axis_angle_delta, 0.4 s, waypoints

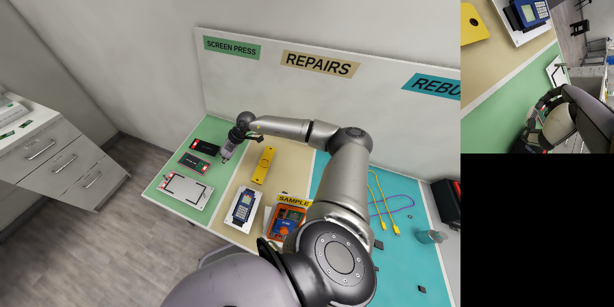R 483 -149 69, 46 1 -89, -57 77 -29, 11, tips 15 23 91, 15 55 92, 6 37 55, -8 35 49. Base. Head -21 55. Camera 119 -28 627, 54 -20 -82, -35 -94 0

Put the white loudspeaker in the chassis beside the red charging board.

position: 0.4 0.0 0.2; rotation: 0.02 -1.00 0.01 1.2; gripper: 0.0; thumb: 0.0 0.3 -0.1; index: 0.0 -0.4 -0.1; middle: 0.0 0.0 0.0; ring: 0.0 0.0 0.1
base: 0.0 0.0 0.0
